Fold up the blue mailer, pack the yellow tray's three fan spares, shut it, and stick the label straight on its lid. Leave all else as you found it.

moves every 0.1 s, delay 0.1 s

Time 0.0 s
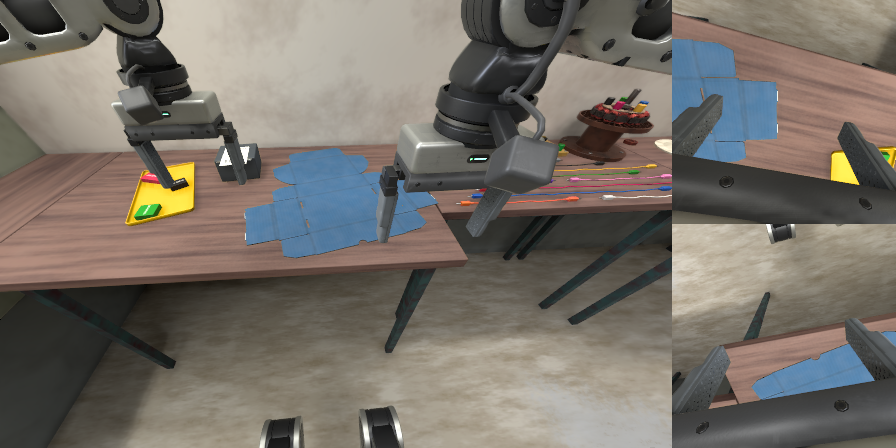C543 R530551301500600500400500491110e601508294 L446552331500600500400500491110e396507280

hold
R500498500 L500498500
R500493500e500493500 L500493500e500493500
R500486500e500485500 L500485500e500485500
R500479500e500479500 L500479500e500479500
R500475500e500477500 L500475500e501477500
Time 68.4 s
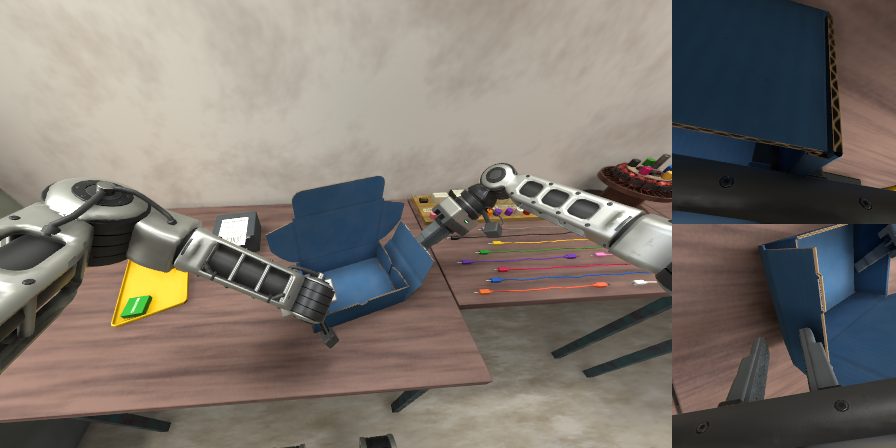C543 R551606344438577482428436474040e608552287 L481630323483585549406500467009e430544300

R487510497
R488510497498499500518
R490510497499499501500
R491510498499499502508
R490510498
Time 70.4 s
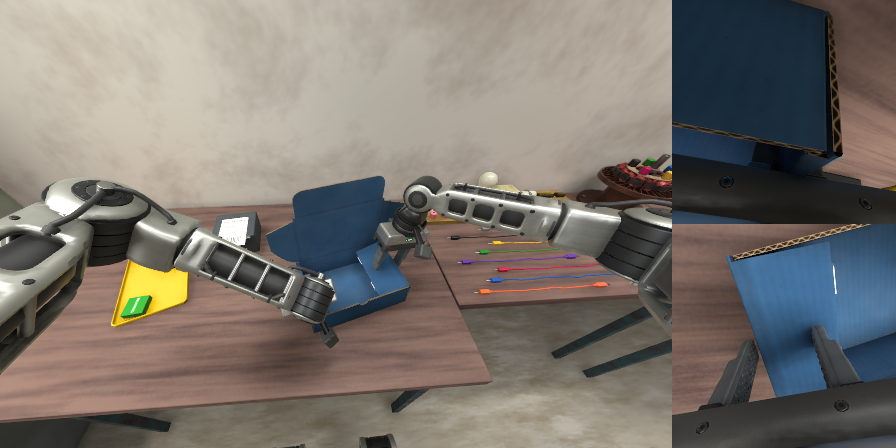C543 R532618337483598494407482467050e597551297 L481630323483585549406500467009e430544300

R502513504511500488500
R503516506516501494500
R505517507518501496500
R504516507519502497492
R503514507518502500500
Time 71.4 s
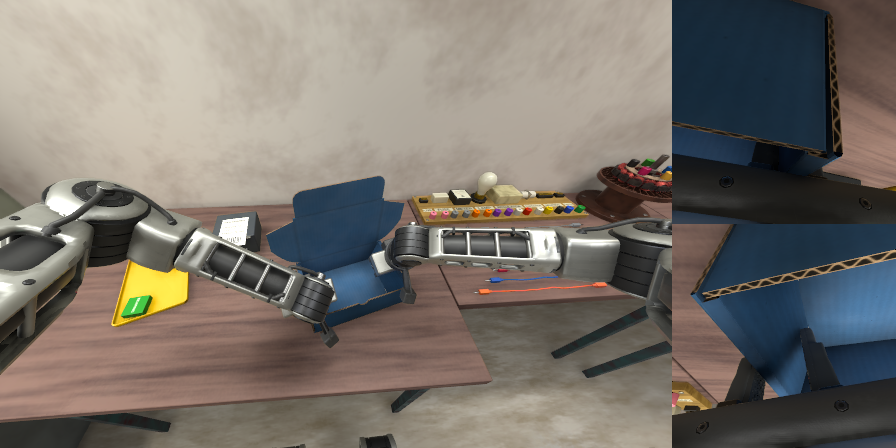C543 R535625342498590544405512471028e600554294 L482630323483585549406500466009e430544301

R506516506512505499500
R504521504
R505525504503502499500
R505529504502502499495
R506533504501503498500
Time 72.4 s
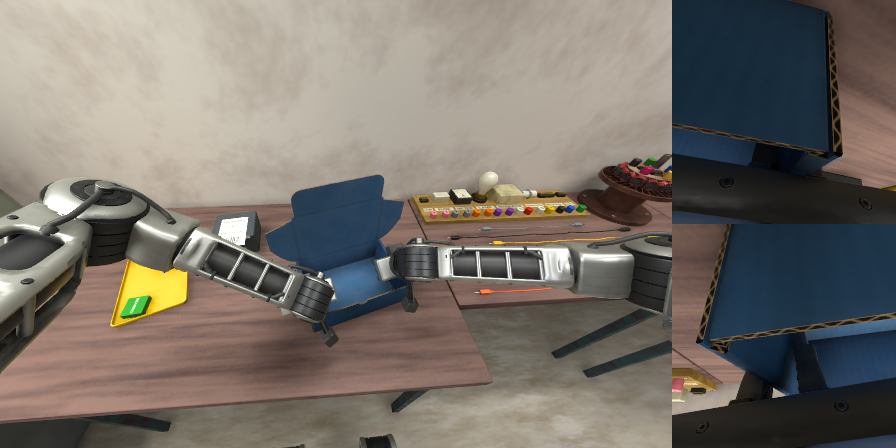C544 R535625343495582557404513474019e602557289 L481629323482585549406500466009e430544299

hold
R500506501502502499496 L501504500
R501511502503503499500 L501505500
R501514501503503499500 L501507500
R501516501 L501508500
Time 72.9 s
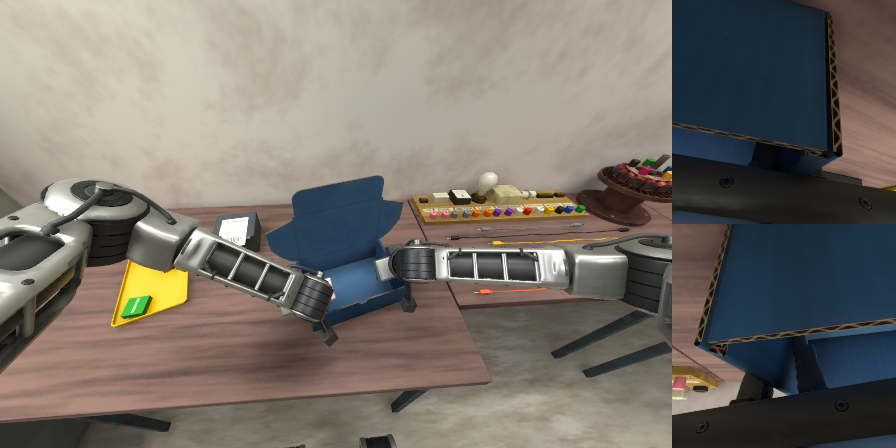C543 R536626345497581559404514476018e602558291 L481630324483585549406500467009e430544300

R501519501501503499500 L501509500
R502521501 L501511500
R502523501501502499500 L501512500
R502524501 L500514500
R502526501501503498500 L500515500
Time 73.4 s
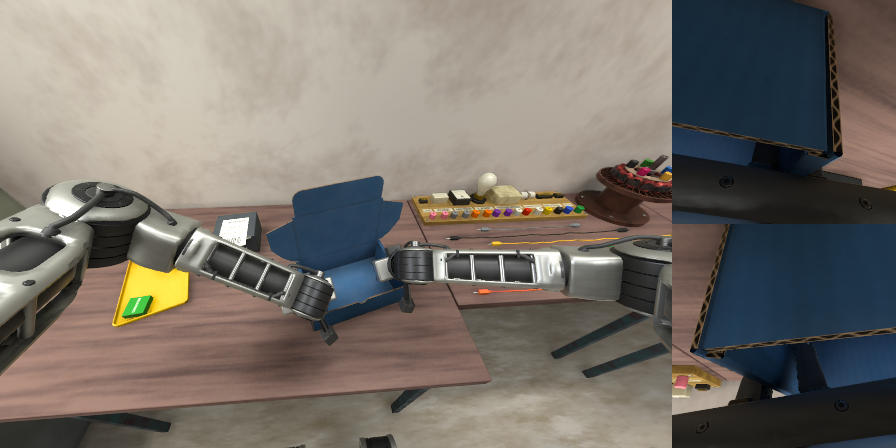C543 R536626345498580560404515476019e601558291 L481630325483585549406500467009e430545301

R503528501 L500516500
hold
hold
R503519500500503499510
R503512500499503499507e496502502
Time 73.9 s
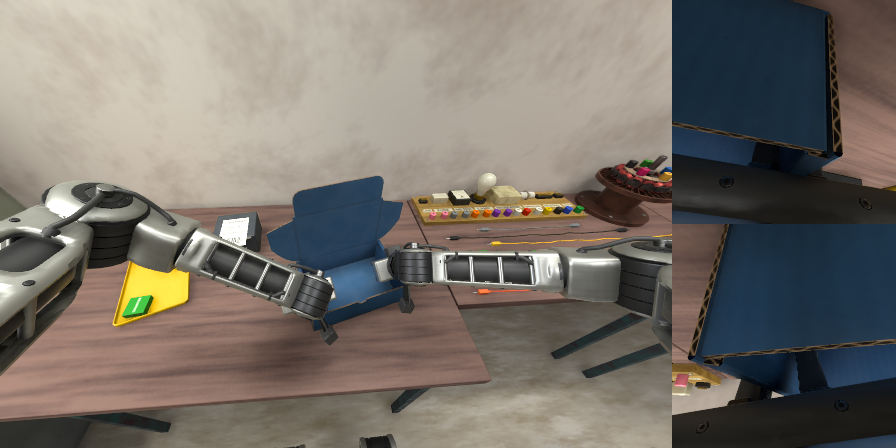C543 R536627346498579561404516476020e601559292 L481630325483585549406500467009e430545301

hold
R503515501
R503517501
R504519501
R504520502
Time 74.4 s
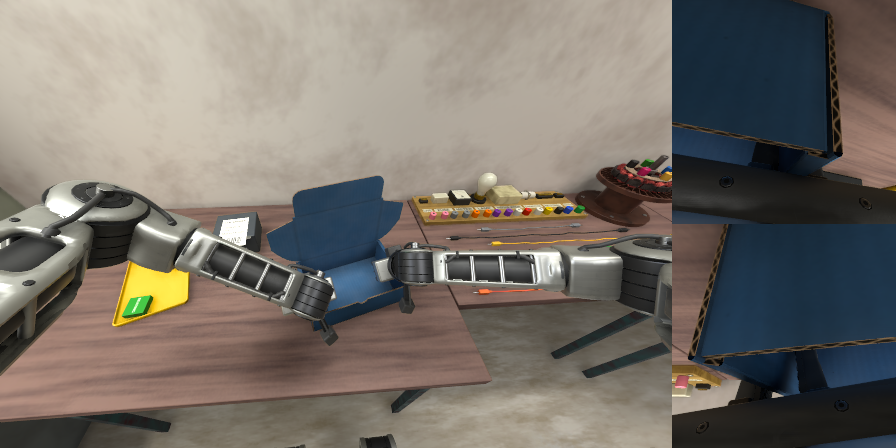C543 R536629344499581559404515477027e601559291 L481630324483585549406500467009e430545301

R503513504
R503515504
R503517504
R503517504502501500500
hold
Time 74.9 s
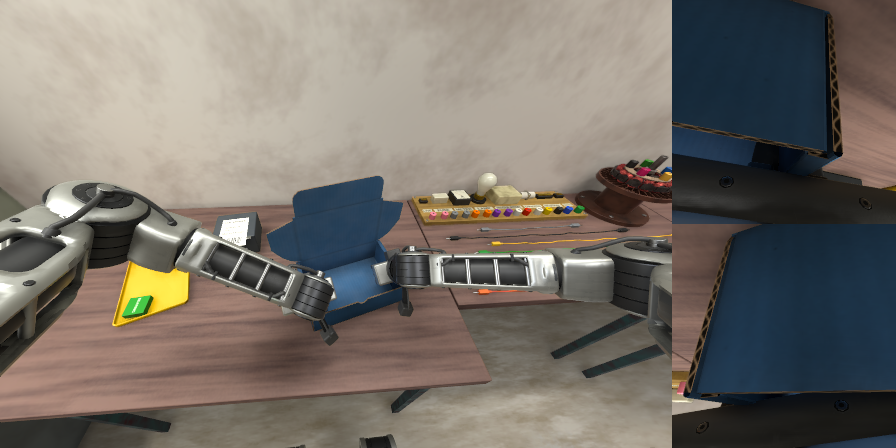C543 R537630345500581559404516478027e600559292 L481630325483585549406500466009e430545301

hold
hold
R499505502498498504533
R496493500493495507540
R498478501489495505540
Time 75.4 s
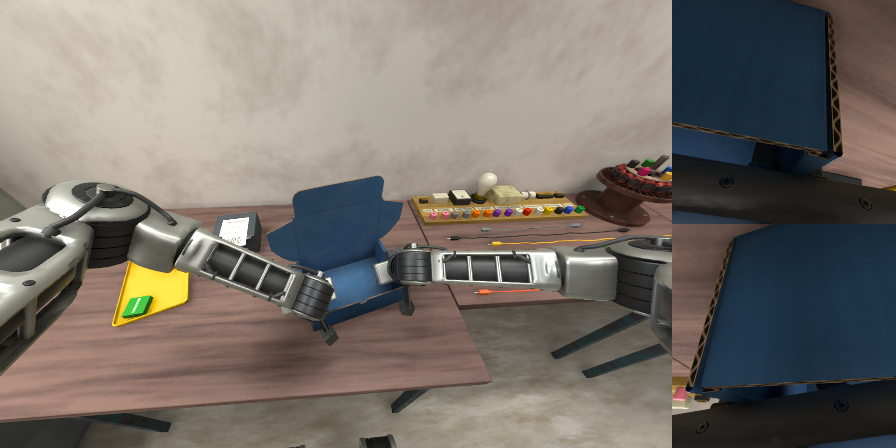C543 R536629343495585553404511474067e602557291 L481630324482585549406500466009e430545300

R501466501485497501523
R502464500482498499500
R506465502481498499500e500471510
R518468510483498498500e502474506
R531472519485499497500
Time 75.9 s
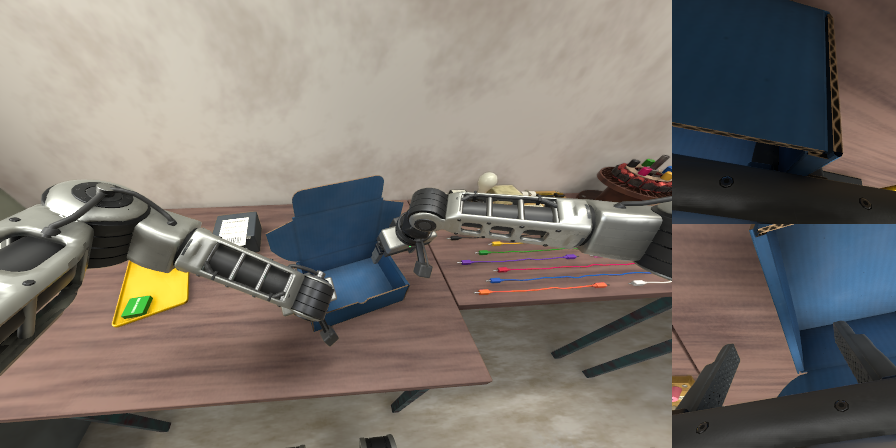C543 R539610344494597525406503467090e604543295 L481630324482585549406500466009e430545300

R540477524487500497500
R542480528488500496500
R542482531489500496500
R535483535491500497500
R516490542494500497500
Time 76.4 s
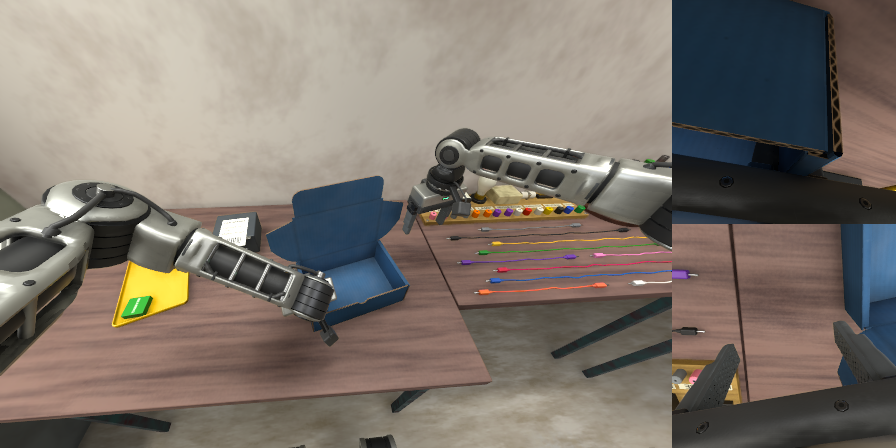C543 R559599357499600506406501467090e603538296 L481630324482585549406500466009e430545300

R493497547497500498500
R474501533
R468502511e475498512
R479503491e501498499
R494503478e521500489
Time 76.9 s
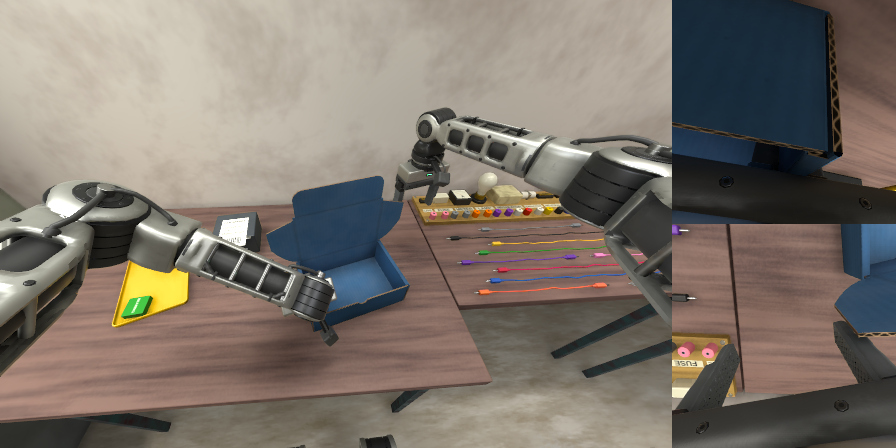C543 R551597371501600501406501467090e585537307 L481630324482585549406500466009e430545300

R504504472502500501500e533501482
R503504470505500502500e535499480
R496504471508500503500e533501478
R486503472510499504500
R477501478512499505500
